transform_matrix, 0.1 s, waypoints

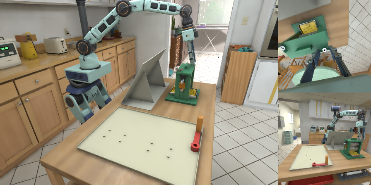R 716 161 221, 25 -1 -97, 0 100 -1, 41. Base. Camera 824 -870 487, -38 81 -44, 91 41 -3
matrix: -0.967 0.005 0.254 0.716 0.003 1.000 -0.007 0.161 -0.254 -0.006 -0.967 0.221; gripper: 0.041
base: 0.000 0.000 0.000

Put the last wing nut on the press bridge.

matrix: -0.967 0.006 0.254 0.716 0.004 1.000 -0.006 0.160 -0.254 -0.005 -0.967 0.220; gripper: 0.054
